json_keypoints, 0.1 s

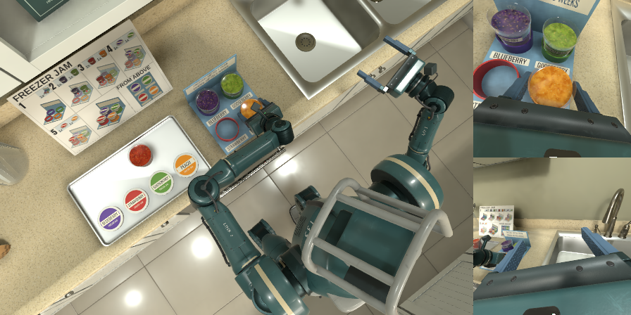R 376 -396 294, 97 25 -7, 26 -95 16, 110. L 516 -76 52, 71 0 -70, 0 -100 0, 79. Base. Camera 258 185 1239, 13 -10 -99, -60 -80 0
{"right": {"points": [260.6, -425.7, 302.4, 359.6, -333.7, 283.5, 393.3, -457.5, 304.5]}, "left": {"points": [430.7, -75.6, 136.0, 516.1, -125.4, 51.7, 516.3, -26.2, 51.7]}, "base": [0.0, 0.0, 0.000]}

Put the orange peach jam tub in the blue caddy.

{"left": {"points": [431.9, -75.4, 136.1, 516.1, -130.4, 50.9, 516.5, -21.2, 50.7]}, "base": [-0.1, 0.1, 0.000]}
